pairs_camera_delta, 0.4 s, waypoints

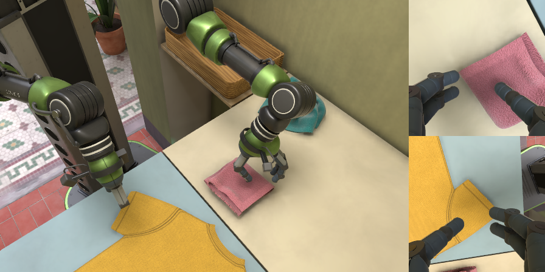R -194 128 737, 0 61 79, -53 -67 52, 33, tips 0 -26 145, 12 24 147, -12 24 146. L 141 98 814, 16 72 68, -99 13 10, 46, tips 0 32 145, 12 -31 146, -12 -31 146. Base. Camera 776, 0 -61 -79

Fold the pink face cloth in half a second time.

R: position x=+0 y=+0 z=+0 grip=-1 thumb thumb_x=+0 thumb_y=+0 thumb_z=+0 index index_x=+0 index_y=+0 index_z=+0 middle middle_x=+0 middle_y=+0 middle_z=+0 | L: position x=-10 y=-22 z=+23 rotation rx=+0.9 ry=-38.3 rz=-15.4 grip=+4 thumb thumb_x=+0 thumb_y=+1 thumb_z=+0 index index_x=+0 index_y=-2 index_z=+0 middle middle_x=+0 middle_y=-1 middle_z=+0 | base forward=+0 left=+0 turn_left=+0.0
